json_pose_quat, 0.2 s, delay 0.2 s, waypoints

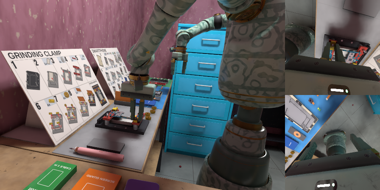R 446 -44 149, 0 0 -100, 0 -100 0, 110. L 228 516 57, 0 1 -100, 85 53 0, 16. Base. Camera -208 950 310, 67 -70 -27, -71 -70 7
{"right": {"position": [0.446, -0.044, 0.149], "rotation": [0.000, 1.000, 0.000, -0.001], "gripper": 0.110}, "left": {"position": [0.228, 0.516, 0.057], "rotation": [0.002, -0.487, -0.873, -0.002], "gripper": 0.016}, "base": [0.000, 0.000, 0.000]}

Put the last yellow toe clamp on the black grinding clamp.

{"left": {"position": [0.230, 0.516, 0.065], "rotation": [-0.002, -0.484, -0.875, 0.000], "gripper": 0.021}}
